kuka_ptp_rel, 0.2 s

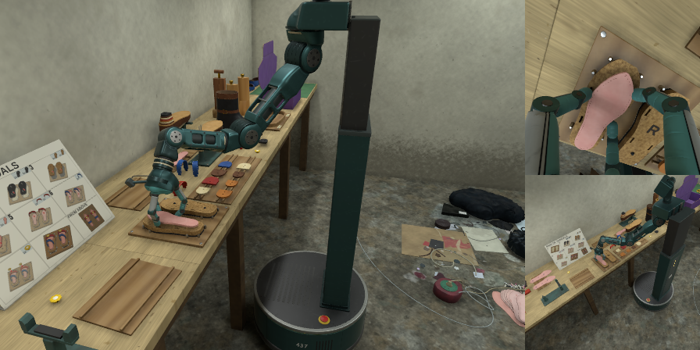R joints -47 41 65 23 -73 140, 440 448 850, 5 1 -100, -7 -100 -1, 65, tips 0 -43 152, 35 20 152, -34 19 152. Torso joints 642. Base. Camera -80 1336 1465, 20 -88 -44, -97 -22 0

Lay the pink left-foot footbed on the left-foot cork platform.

GRIP(66.4)
SET_thumb({thumb_x 0.0, thumb_y -2.7, thumb_z 0.0})
SET_index({index_x 1.5, index_y 1.5, index_z 0.0})
SET_middle({middle_x -0.5, middle_y 2.0, middle_z 0.0})
